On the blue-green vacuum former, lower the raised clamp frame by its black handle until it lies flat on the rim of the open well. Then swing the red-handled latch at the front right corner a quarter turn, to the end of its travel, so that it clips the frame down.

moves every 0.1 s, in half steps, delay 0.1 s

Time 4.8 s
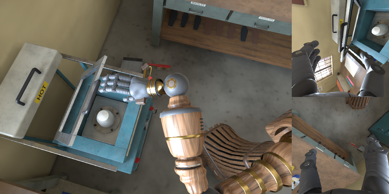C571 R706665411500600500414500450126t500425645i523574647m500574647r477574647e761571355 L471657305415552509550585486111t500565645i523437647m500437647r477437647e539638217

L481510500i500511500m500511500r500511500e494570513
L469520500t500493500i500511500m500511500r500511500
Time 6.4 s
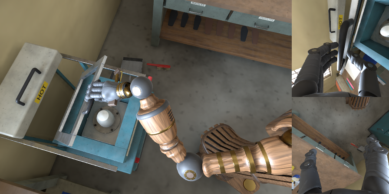C571 R706665411500600500413500450126t500425645i523574647m500574647r477574647e761571355 L445673307415553504552584486022t500526645i523486647m500486647r477486647e539678241

L506502499t500495500i500505500m500505500r500505500
L514510496t500495500i500506500m500506500r500506500
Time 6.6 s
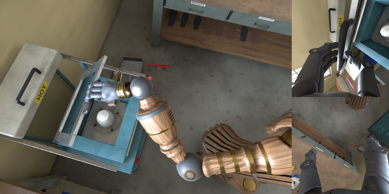C571 R706665410500600500413500450126t500425645i523574647m500574647r477574647e761571355 L445673307415553504552584486014t500519645i523488647m500488647r477488647e539678241

L529522490499500503500t500495500r500501500
L547538485499498505500t500495500i500505500m500500499r500501499
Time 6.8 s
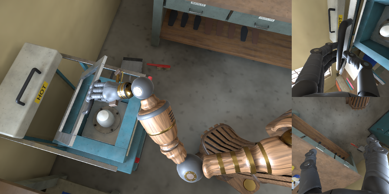C571 R706665411500600500414500450126t500425645i523574647m500574647r477574647e761571355 L446674306415553504552584486009t500516645i523491647m500490647r477487648e540678239

L562554483499496505500t500495500m500499499
L570566481499494505500t500495500
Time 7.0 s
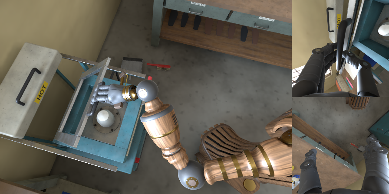C571 R706665411500600500414500450126t500425645i523574647m500574647r477574647e761571355 L451678305414551503550585486005t500513645i523493647m500491647r477487648e541676232

L572574480499494505500t500495500
L570578481500494507500t500497500r500503499
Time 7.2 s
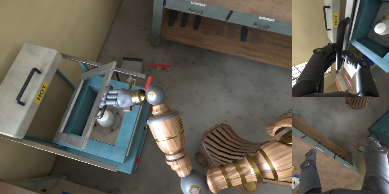C571 R706665410500600500414500450126t500425645i523574647m500574647r477574647e761571355 L458686303413549501548587487004t500511645i523495647m500489647r477486648e542674225

L565582484501496506500t500495497i500504498m500504498r500507497
L561586484503500505500t500486492i500509495m500509496r500512495
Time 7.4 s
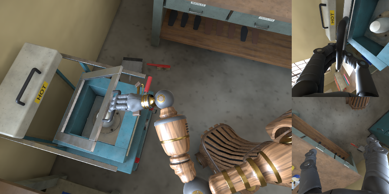C571 R706665411500600500413500450126t500425645i523574647m500574647r477574647e761571355 L466694301411546499546588487002t500509645i523495647m500489647r477486648e544672220

L555590483504504507500t500479486i500513493m500513494r500517493
L552592485506506506500t500479487m500513495
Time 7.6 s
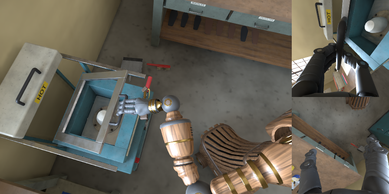C571 R706665411500600500413500450126t500425645i523574647m500574647r477574647e761571355 L473704299410544500544589488000t500507644i523497646m500491646r477487647e547675216

L550592486508510505500
L548592487509514506500t500483490i500508497
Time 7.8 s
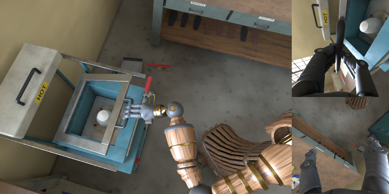C571 R705665411500600500413500450126t500425645i523574647m500574647r477574647e761571355 L477715298409542503541590489000t500503642i523501644m500493645r477490646e551680213

L545594489509514506500
L540598490509516506500i500509496
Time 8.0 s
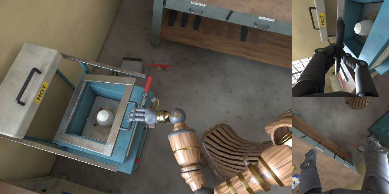C571 R705665411500600500413500450126t500425645i523574647m500574647r477574647e761571355 L482726297408539509538592490000t500503642i523500644m500492646r477492646e557686210

L534598491509516506500i500511495m500513494
L528592492507514508500i500512494m500514494r500509496
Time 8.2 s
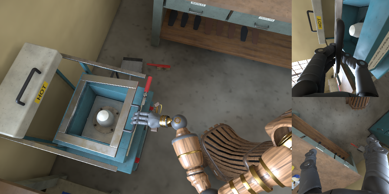C571 R705665411500600500414500450126t500425645i523574647m500574647r477574647e761571355 L485737296408537515536593491000t500503642i523499645m500491646r477494645e565694208

L525584494506510506500t500483490
L520574495503508505500i500514493
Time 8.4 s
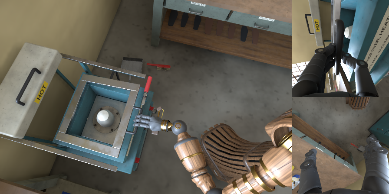C571 R705665411500600500414500450126t500425645i523574647m500574647r477574647e761571355 L487747295408534520533594491000t500503642i523499646m500491646r477495645e573702208

L517562497i500512494r500509496
L514554496501502502500t500483489
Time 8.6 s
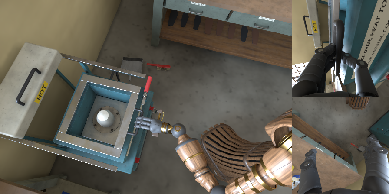C571 R705665411500600500414500450126t500425645i523574647m500574647r477574647e761571355 L488756295408532523531595492000t500502642i523498646m500491647r477496644e580708210

L514542496501502502500i500513493
L512528497
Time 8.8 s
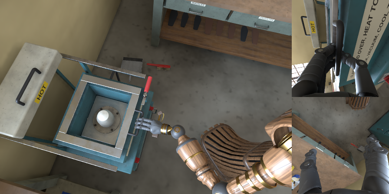C571 R705665411500600500414500450126t500425645i523574647m500574647r477574647e761571355 L488762295408531524530595492000t500502642i523498646m500491647r477496644e583712213

L512518497
hold
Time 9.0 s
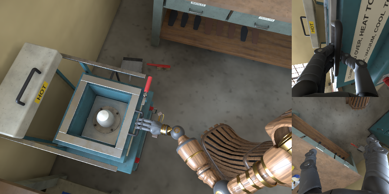C571 R706665411500600500414500450126t500425645i523574647m500574647r477574647e761571355 L488764295408530524529595492000t500500641i523496647m500490647r477495645e584713214

hold
Lt500485491
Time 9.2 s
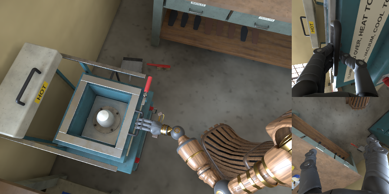C571 R706665410500600500414500450126t500425645i523574647m500574647r477574647e761571355 L488765295408530525530595493000t500500641i523494647m500489647r477493645e585713215

hold
L511506496t500493496i500509497m500509497r500506498
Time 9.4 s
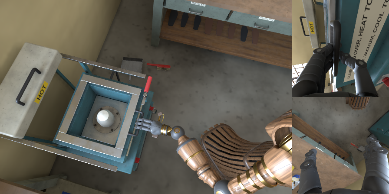C571 R706665410500600500414500450126t500425645i523574647m500574647r477574647e761571355 L488765295408531525530595493000t500499640i523494647m500489647r477493645e585713214

L514498496t500501500i500501500m500501500r500501500
L519496496t500502500i500499500m500499500r500499500
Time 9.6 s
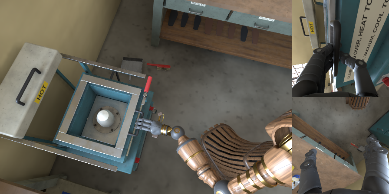C571 R706665410500600500414500450126t500425645i523574647m500574647r477574647e761571355 L489765295408531525530595492000t500499641i523494648m500488647r477493646e584713214

L525494494t500503500i500499499m500498500r500499499
L541492494t500503499i500500498m500497499r500499498
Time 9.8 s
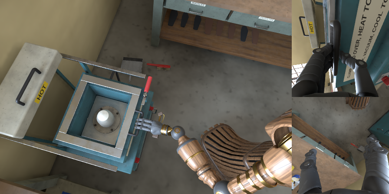C571 R705665411500600500413500450126t500425645i523574647m500574647r477574647e761571355 L489765295408532525531595492000t500501641i523490649m500487648r477490647e585713213

L560492494500500500500t500510501i500495497m500494499r500497498
L579486506498500497500t500522502i500490495m500489497r500491497
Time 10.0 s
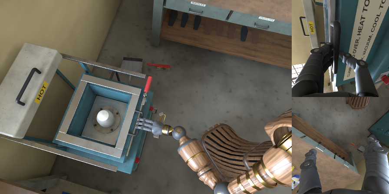C571 R705665411500600500413500450126t500425645i523574647m500574647r477574647e761571355 L491764295408531525530595492005t500504642i523482651m500481649r477482649e586712212

L590478525498500492500t500531502i500487494m500485495r500486495
L571464555498500492500t500531503i500479497m500477498r500478498
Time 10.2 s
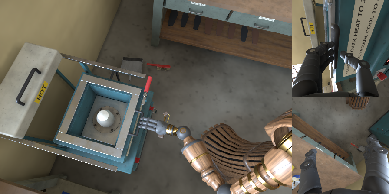C571 R705665411500600500413500450126t500425645i523574647m500574647r477574647e761571355 L499763295409533524532594492016t500510642i523478648m500477648r477479647e589713210

L547460574495500489500t500531501i500475500m500475500r500474500
L529460587496500486500i500483501m500486501r500484501
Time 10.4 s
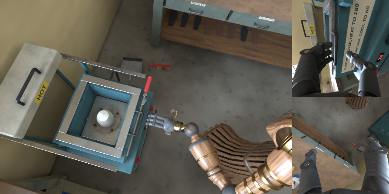C571 R707665410500600500414500450126t500425645i523574647m500574647r477574647e761571355 L508759300410536524535593491047t500529644i523467646m500465646r477467646e594716211

L521460593496500486500t500514500
L515460594496500486500
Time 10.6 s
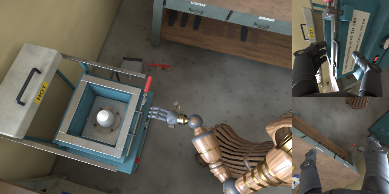C571 R706665410500600500414500450126t500425645i523574647m500574647r477574647e761571355 L512755310412542523540591490075t500544645i523453646m500451646r477453646e597720218

L510462594497500488500
L503468594497500488500
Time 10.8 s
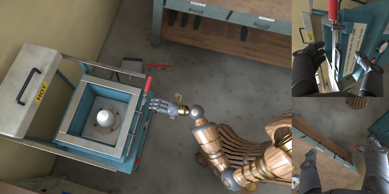C571 R706665411500600500414500450126t500425645i523574647m500574647r477574647e761571355 L513751320414547522545588488081t500549645i523451647m500451647r477451647e599725229

L496474594498502489500
L494482579498502492500
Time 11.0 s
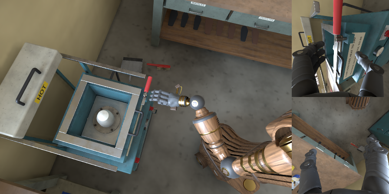C571 R706665410500600500414500450126t500425645i523574647m500574647r477574647e761571355 L514747331417551522549586487082t500551645i523451647m500451647r477451647e600729242

L495494554499500494500
L497498530
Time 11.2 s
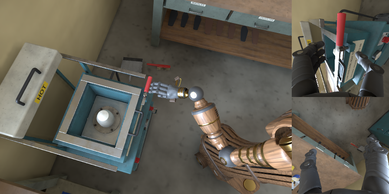C571 R706665411500600500414500450126t500425645i523574647m500574647r477574647e761571355 L513745340418554522552584486082t500551645i523451647m500451647r477451647e600730253

L499498510
hold
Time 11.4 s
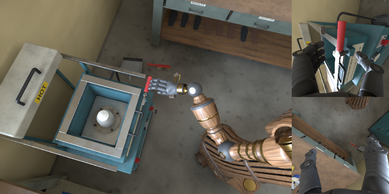C571 R706665411500600500414500450126t500425645i523574647m500574647r477574647e761571355 L513745344419555521553584486082t500551645i523451647m500451647r477451647e600730258

hold
hold
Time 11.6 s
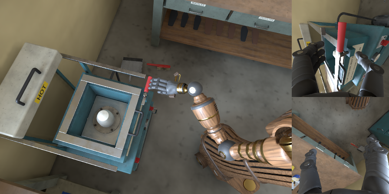C571 R706665410500600500414500450126t500425645i523574647m500574647r477574647e761571355 L513745344419555521553584486082t500551645i523451647m500451647r477451647e600730258

hold
hold
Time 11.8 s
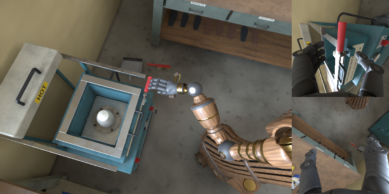C571 R706665410500600500413500450126t500425645i523574647m500574647r477574647e761571355 L513745344419555522553584486082t500551645i523451647m500451647r477451647e600730258

L502500499
hold
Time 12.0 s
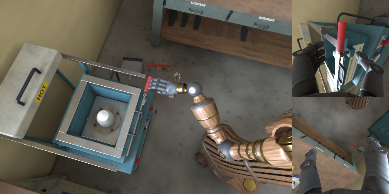C571 R706665411500600500413500450126t500425645i523574647m500574647r477574647e761571355 L513745344419555522553584486082t500551645i523451647m500451647r477451647e600730258

L500500500
hold
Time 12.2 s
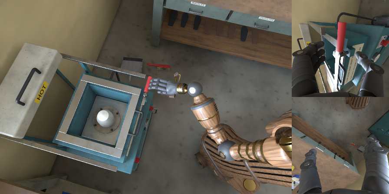C571 R706665410500600500413500450126t500425645i523574647m500574647r477574647e761571355 L513745344419555522553584486082t500551645i523451647m500451647r477451647e601730258

hold
L484510505t500494500i500504500m500504500r500504500
L468520510t500486500i500512500m500512500r500512500
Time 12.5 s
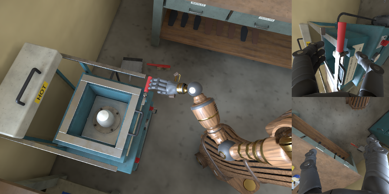C571 R706665411500600500414500450126t500425645i523574647m500574647r477574647e761571355 L513745344419555522553584486082t500551645i523451647m500451647r477451647e600730258

L456528513t500487500m500512500r500512500
L453532515t500492500i500512500m500512500r500512500
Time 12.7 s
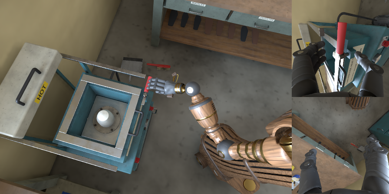C571 R706665410500600500414500450126t500425645i523574647m500574647r477574647e761571355 L510747345419554521553584486074t500546645i523454647m500454647r477455647e598729259

L454528514t500493500i500512500m500512500r500512500
L463524508t500489500i500512500m500512500r500512500
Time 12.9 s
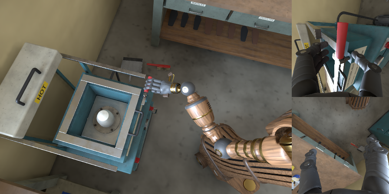C571 R706665410500600500414500450126t500425645i523574647m500574647r477574647e761571355 L504751347419554521553584486059t500539645i523462647m500462647r477462647e594728261

L475516506t500488500i500512500m500512500r500512500
L488508503t500488500i500512500m500512500r500512500
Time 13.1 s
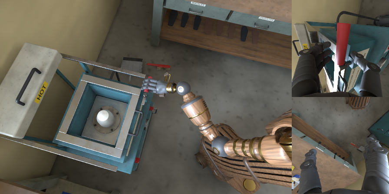C571 R706665411500600500414500450126t500425645i523574647m500574647r477574647e761571355 L500754348419555521553584486049t500536645i523469647m500469647r477469647e592727263

L496502500t500487500i500513500m500512500r500512500
Lt500487500i500513500m500512500r500512500
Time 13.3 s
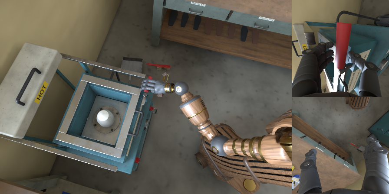C571 R706665411500600500414500450126t500425645i523574647m500574647r477574647e761571355 L498755349419554522553584486035t500529645i523476647m500476647r477476647e591726263

L500500500t500488500i500506500m500506500r500506500
Lt500494500i500505500m500506500r500505500
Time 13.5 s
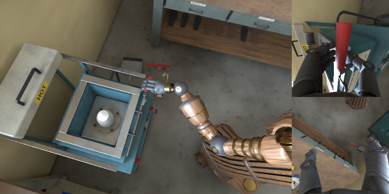C571 R706665410500600500414500450126t500425645i523574647m500574647r477574647e761571355 L498755349419555522553584486021t500522645i523483647m500483647r477483647e591726263

Lt500498499i500502499m500501499r500502499
L502500499500502500500t500493497i500506498m500505498r500505498
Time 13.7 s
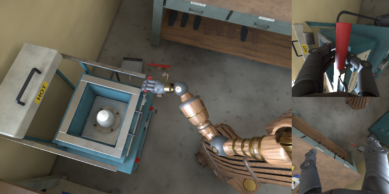C571 R706665411500600500414500450126t500425645i523574647m500574647r477574647e761571355 L498755349419555522553584486013t500516645i523486647m500486647r477486647e591726264

L503500498500506500500t500494500i500506500m500505500r500505500
L505498497500512500500t500496500i500504500
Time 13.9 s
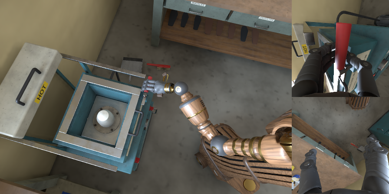C571 R706665411500600500414500450126t500425645i523574647m500574647r477574647e761571355 L498755349419555522553584486011t500516645i523487647m500487646r477487646e591726263

L510498497500524500500t500502501i500504501m500503501r500503501
L516498495500534500500i500499500m500500499r500505500
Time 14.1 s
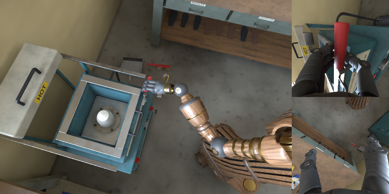C571 R706665411500600500414500450126t500425645i523574647m500574647r477574647e761571355 L498756349420555525552584483005t500513645i523490647m500490647r477491647e590726261

L524498493498542501500t500493497i500507497m500504498r500503499
L531498493498550501500t500482492i500514493m500510495r500507496
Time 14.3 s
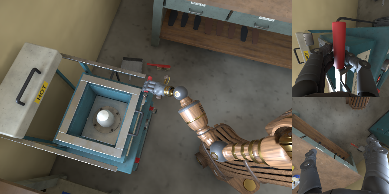C571 R706665411500600500414500450126t500425645i523574647m500574647r477574647e761571355 L499756349424555535550584477007t500514645i523486649m500489648r477492647e588726255

L535500493498552501500t500475487i500518492m500515494r500511494
L538498493497552502500t500476487m500515494r500513493
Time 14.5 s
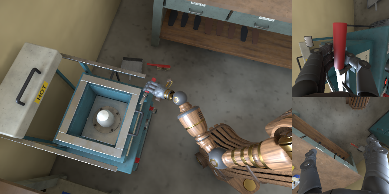C571 R706665411500600500414500450126t500425645i523574647m500574647r477574647e761571355 L502756348431555547544584467002t500511644i523490647m500491646r477493647e586724246

L536494490497552502500t500480489i500509497m500512495r500514493
R505498497 L535490481497552502500i500503500r500513494
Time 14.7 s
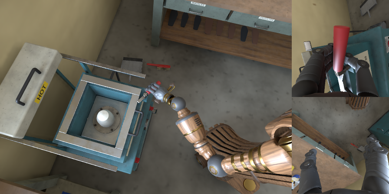C571 R705665411500600500414500450126t500425645i523574647m500574647r477574647e761571355 L506757348441555559536583458000t500506642i523498643m500493646r477495645e583722239

R507498496 L531490474498548504500t500482489m500513494r500510495
L526490473498544504500r500511495
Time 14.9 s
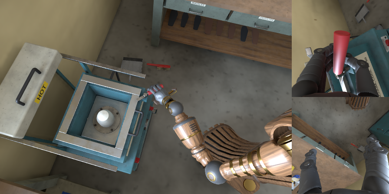C571 R706665411500600500413500450126t500425645i523574647m500574647r477574647e761571355 L509757347454556568527583450000t500505642i523501643m500493646r477497644e578718231

L517490471498540504500t500482490i500505497r500510495
R503500501 L510492470498538504500r500511495
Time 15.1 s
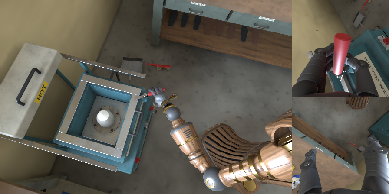C571 R706665410500600500413500450126t500425645i523574647m500574647r477574647e761571355 L511757344465557575517582446000t500505642i523501643m500493646r477497645e574713226

L507492470499538505500
L504492467499538505500m500514494r500512494
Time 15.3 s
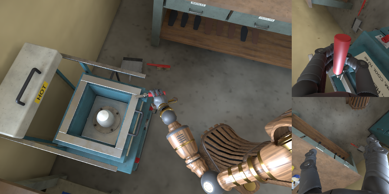C571 R705665411500600500414500450126t500425645i523574647m500574647r477574647e761571355 L512757342476557579507582443000t500504642i523504642m500493646r477496645e570709223

L501492467499536505500r500513493
L498492471500530504500
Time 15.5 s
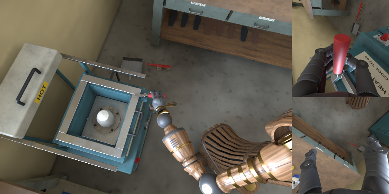C571 R706665411500600500414500450126t500425645i523574647m500574647r477574647e761571355 L513757339486557581497581442000t500504642i523504641m500492646r477496646e567705221

R504498495 L498492478499522503500i500501500r500514492
L498490485501512502500t500482489i500501500r500511494
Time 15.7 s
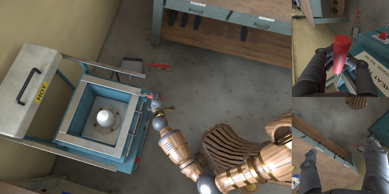C571 R706665411500600500414500450126t500425645i523574647m500574647r477574647e761571355 L513757337496557582489581443000t500504642i523505641m500492646r477495646e564703221

L498490485501504502500i500503499r500511495
Lm500515494
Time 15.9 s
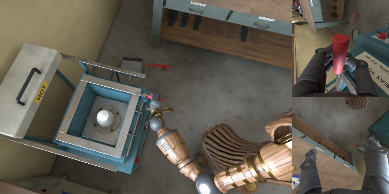C571 R706666411500600499414500450126t500425645i523574647m500574647r477574647e761571355 L513757337500557582485581444000t500504642i523503642m500492646r477496645e563703222

hold
Lm500514494
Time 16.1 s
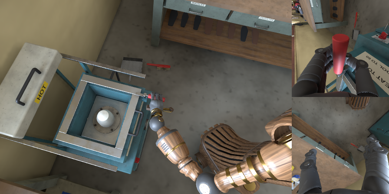C571 R706666411500600499414500450126t500425645i523574647m500574647r477574647e761571355 L513757336501557582485581444000t500504642i523503642m500492646r477496646e563703222

L499490487t500491495i500502499m500507497r500505497
R501498495 L499492491t500501500i500499500m500500499r500499500
